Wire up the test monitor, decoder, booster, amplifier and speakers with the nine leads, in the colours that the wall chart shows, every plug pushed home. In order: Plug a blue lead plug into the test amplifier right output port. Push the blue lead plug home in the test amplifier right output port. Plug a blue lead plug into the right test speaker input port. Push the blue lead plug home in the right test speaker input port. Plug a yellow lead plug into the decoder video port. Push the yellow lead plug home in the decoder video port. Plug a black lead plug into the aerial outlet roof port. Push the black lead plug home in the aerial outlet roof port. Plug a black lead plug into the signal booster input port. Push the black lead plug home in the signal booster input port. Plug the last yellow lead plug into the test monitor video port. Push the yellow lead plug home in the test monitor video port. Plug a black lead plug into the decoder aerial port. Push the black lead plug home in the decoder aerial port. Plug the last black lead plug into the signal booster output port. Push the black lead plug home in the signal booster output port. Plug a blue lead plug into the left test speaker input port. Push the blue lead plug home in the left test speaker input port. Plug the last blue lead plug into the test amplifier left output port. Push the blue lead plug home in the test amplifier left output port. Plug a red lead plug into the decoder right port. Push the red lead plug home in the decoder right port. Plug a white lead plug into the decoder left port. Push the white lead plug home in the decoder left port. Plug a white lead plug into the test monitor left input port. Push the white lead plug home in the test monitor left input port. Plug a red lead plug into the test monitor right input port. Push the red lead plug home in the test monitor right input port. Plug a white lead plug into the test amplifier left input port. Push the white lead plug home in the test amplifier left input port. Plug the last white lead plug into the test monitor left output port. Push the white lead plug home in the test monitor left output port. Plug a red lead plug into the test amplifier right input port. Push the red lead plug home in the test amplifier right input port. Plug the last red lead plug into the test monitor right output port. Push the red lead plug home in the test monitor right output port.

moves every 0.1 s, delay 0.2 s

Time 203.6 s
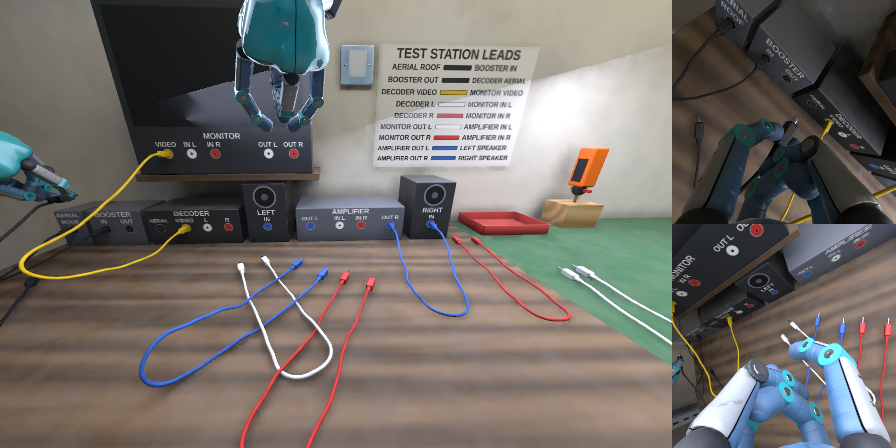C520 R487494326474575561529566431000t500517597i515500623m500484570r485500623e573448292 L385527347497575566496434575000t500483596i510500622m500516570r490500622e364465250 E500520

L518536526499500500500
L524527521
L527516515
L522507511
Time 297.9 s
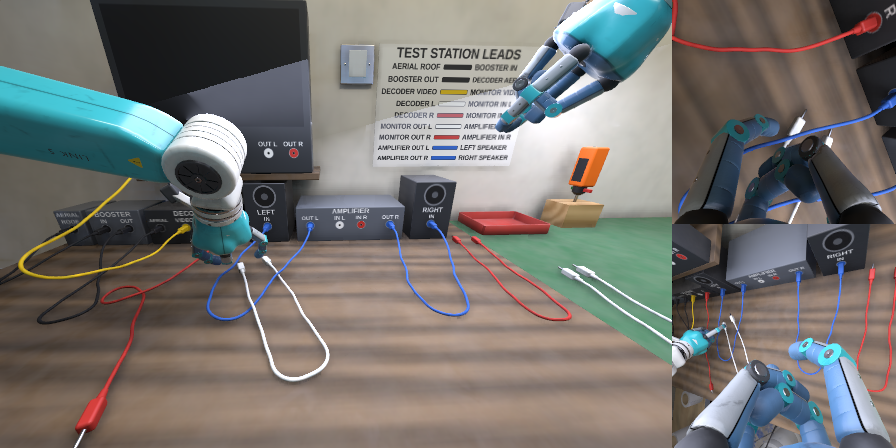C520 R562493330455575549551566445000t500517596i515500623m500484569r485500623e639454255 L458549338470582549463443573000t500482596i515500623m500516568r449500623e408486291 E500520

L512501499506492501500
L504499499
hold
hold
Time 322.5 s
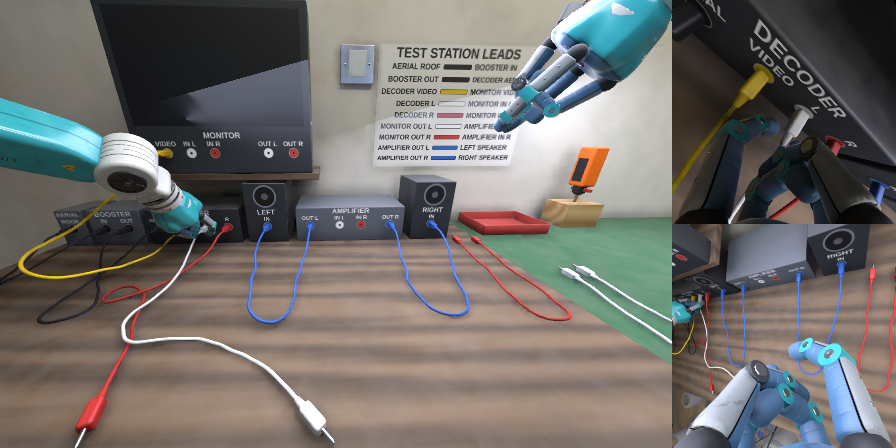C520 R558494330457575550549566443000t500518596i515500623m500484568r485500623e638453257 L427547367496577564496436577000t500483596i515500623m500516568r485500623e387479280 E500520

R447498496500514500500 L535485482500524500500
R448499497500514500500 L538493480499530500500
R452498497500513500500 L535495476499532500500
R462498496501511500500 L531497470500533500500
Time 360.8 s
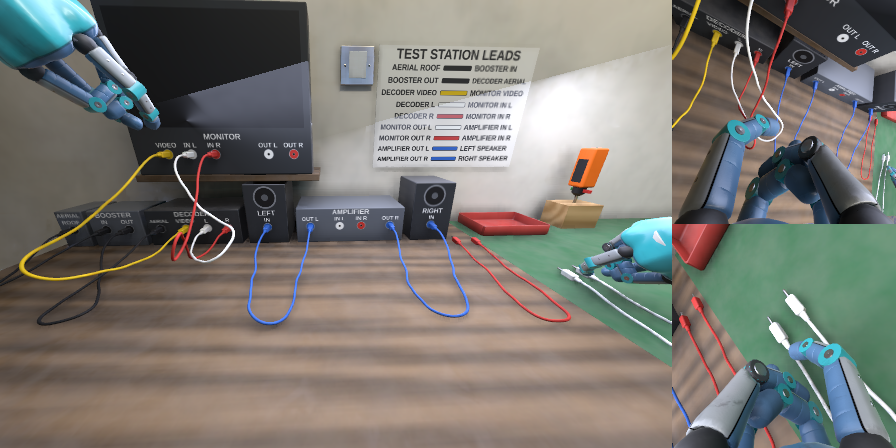C520 R615550330504576564494564424000t500518596i515500623m500484568r485500623e647470245 L443494325523575562526434570000t500482596i515500623m500516568r485500623e372444253 E500520

hold
hold
R500503511
R501508522
R501511521
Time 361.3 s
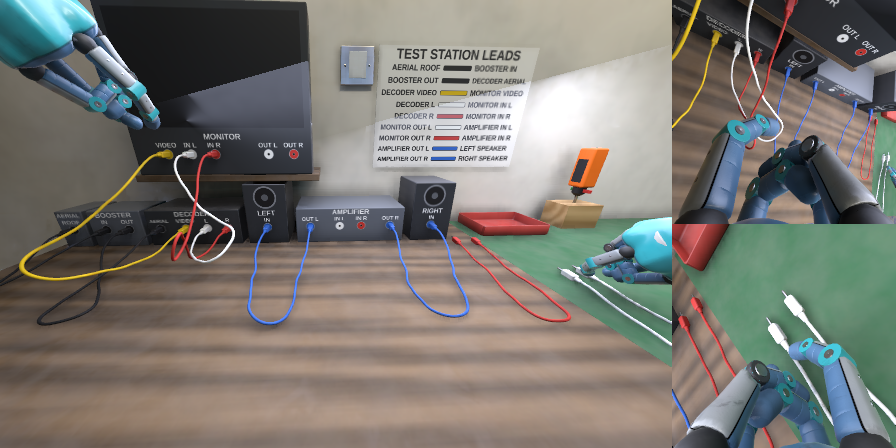C519 R615550332504576564494565424000t500518596i515500623m500484568r485500623e647471246 L443494325523575562526434570000t500482596i515500623m500517568r485500623e372444253 E500520

R500510512
R500509504500501500500
R501506501e498504505
R500503500e498501504
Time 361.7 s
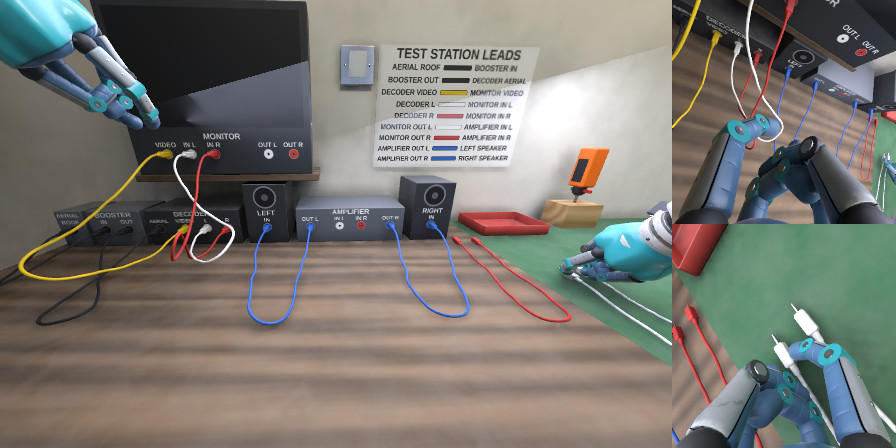C520 R615555338505577564494564424000t500518596i515500623m500484568r485500623e645475251 L443494325523575562526434570000t500482596i515500623m500516568r485500623e372444253 E500520

hold
hold
hold
Ri491500500r508500500
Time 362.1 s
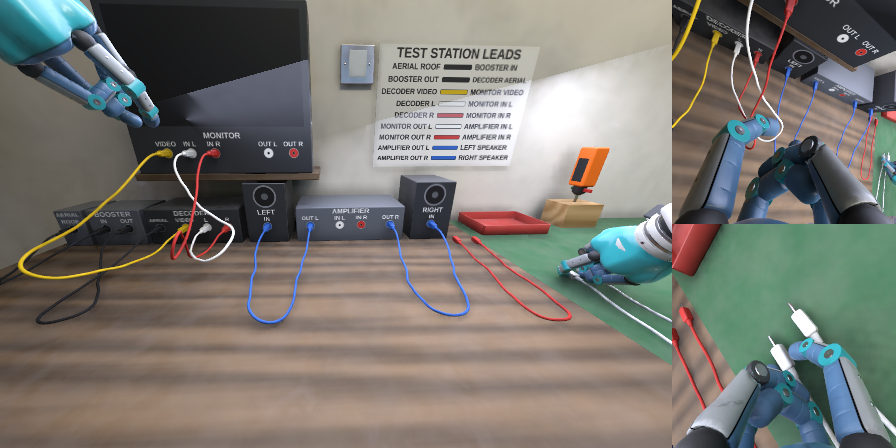C520 R615556338505576564494564424000t500518596i515500623m500484568r485500623e644475252 L443493325523575562526434570000t500482596i515500623m500516568r485500623e372443253 E500520

R500499499i484500492r516500492
Ri483500491r517500491
Ri482500489r518500489
Ri482500489r518500489
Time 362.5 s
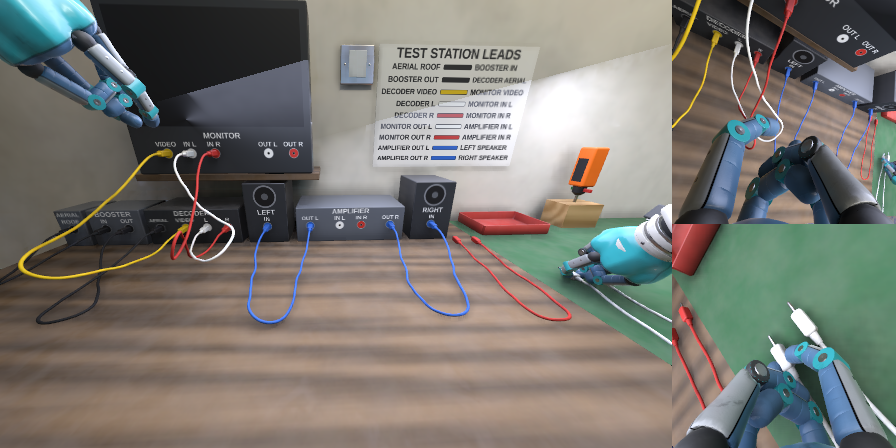C520 R615556338505577564494564424000t500518596i510500622m500484568r490500622e644475252 L443493325523575562526434570000t500483596i515500623m500516568r485500623e372443253 E500520

hold
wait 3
R499483499
R498466499
R498453499
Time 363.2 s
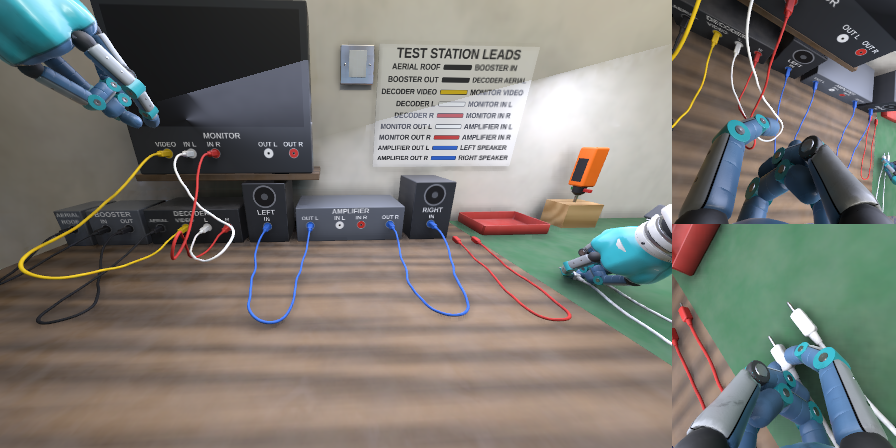C520 R615554338505577564493564424000t500518596i510500622m500484568r490500622e645473251 L443493325523575562526434571000t500482596i515500623m500517568r485500623e372443253 E500520

R498448498
R499445500
R500445502e500475488
R502445504
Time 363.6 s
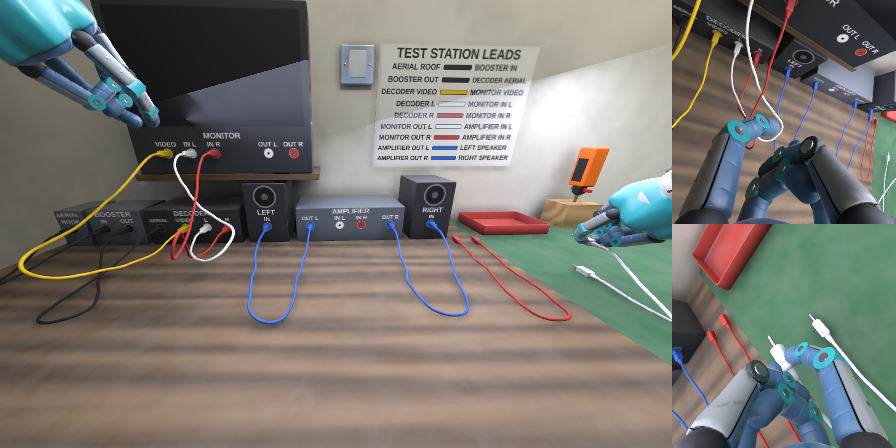C520 R614532338505576564493564424000t500518596i510500622m500484568r490500622e646463246 L443493325523575562526434570000t500483596i515500623m500516568r485500623e372443253 E500520

R503445505
R505445505500500499500
R505446506500499499500
R505446506
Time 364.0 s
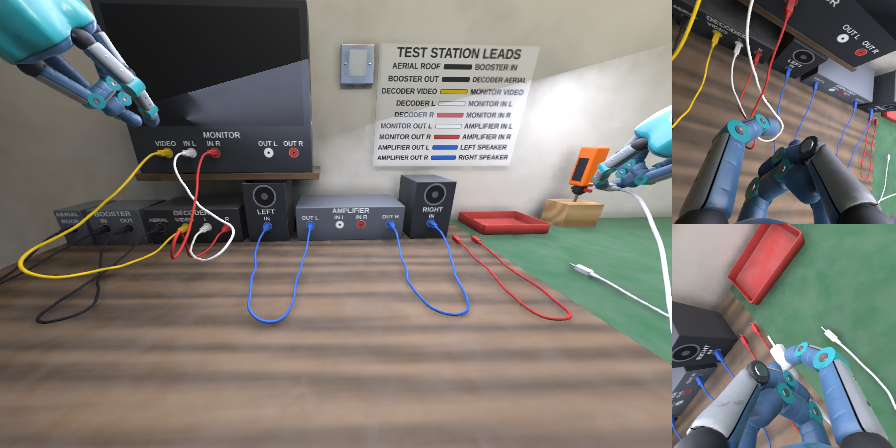C520 R615509339505577564494564424000t500518596i510500622m500484568r490500622e646455242 L443493325523575562526434570000t500482596i515500623m500516568r485500623e372443253 E500520

R504445506
R504445506
R504446506500499500500e494487505
R504446506e493486507
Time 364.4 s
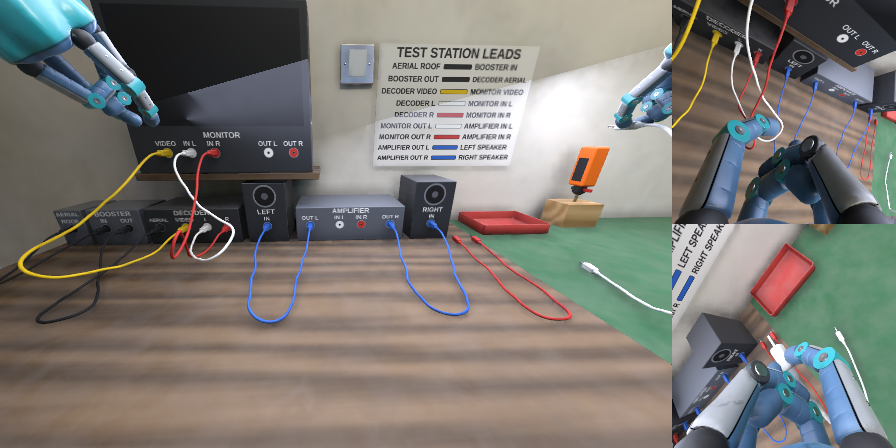C520 R617486342504577564495564424000t500518596i510500622m500484568r490500622e644451242 L443493325523575562526434570000t500483596i515500623m500516568r485500623e372443253 E500520

R504445506
R505445506
R505445506501499500500
R504445506
